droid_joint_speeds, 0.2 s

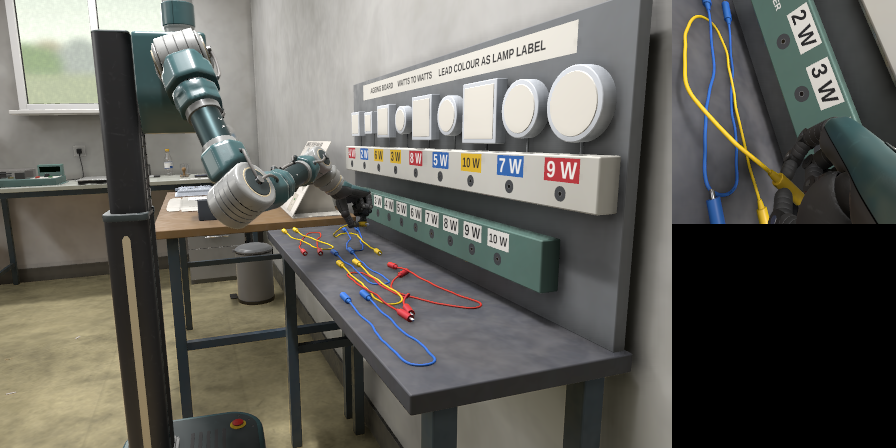R joints 17 35 -50 118 5 -61 16, 475 -45 845, 32 -17 -93, 74 65 14, 1, tips 17 36 106, 20 57 107, 6 46 62, -10 43 55, -22 43 50. Torso joints 751. Base. Camera 124 -1269 1085, 22 96 -18, 97 -23 -3

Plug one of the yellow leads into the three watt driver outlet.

[0.04, 0.16, -0.12, -0.06, 0.19, 0.74, -0.30, 1.00, -0.001, 0.000, -0.005, 0.000, -0.005, -0.008, 0.000, 0.000, 0.006, 0.000, 0.000, 0.000, 0.000, 0.000, 0.000, 0.000, 0.000, 0.000, 0.00]
